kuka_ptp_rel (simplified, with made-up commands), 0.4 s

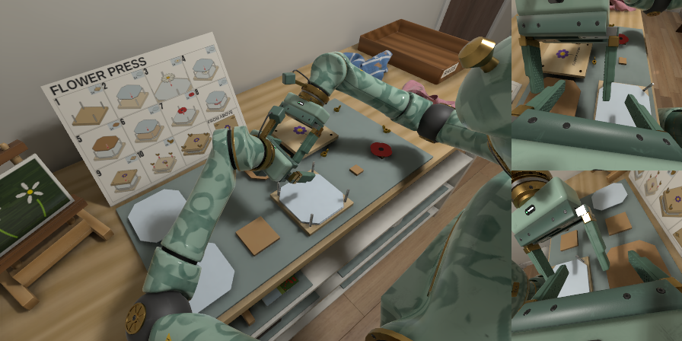R joints 73 29 -43 92 -113 97 -64, 567 -56 104, -5 77 -64, 99 -5 -14, 110. L joints 76 24 -57 104 -119 78 -52, 522 -50 99, 5 -77 -64, -99 6 -14, 110. Torso joints 185. Base. Camera 173 319 595, 55 -41 -73, -63 -78 -3

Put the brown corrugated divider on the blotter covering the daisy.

R: PTP_REL {A1 8.00, A2 -7.51, A3 -4.64, A4 -24.67, A5 2.11, A6 0.88, A7 -14.85}
L: PTP_REL {A1 4.16, A2 -6.00, A3 -0.80, A4 -21.47, A5 6.74, A6 -0.29, A7 -15.66}
